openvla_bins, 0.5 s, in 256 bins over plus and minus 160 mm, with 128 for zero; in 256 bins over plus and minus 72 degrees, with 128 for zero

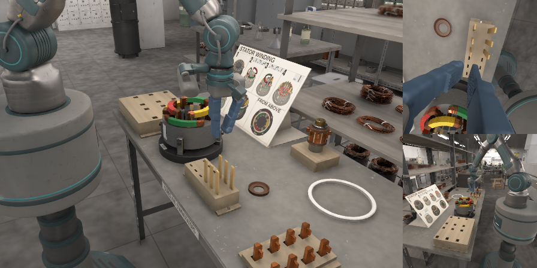R 43 -7 845, -1 88 47, -94 15 -30, 13. Base. Camera 567, 0 -89 -46

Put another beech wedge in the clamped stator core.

132 183 144 128 118 122 37 128 128 128
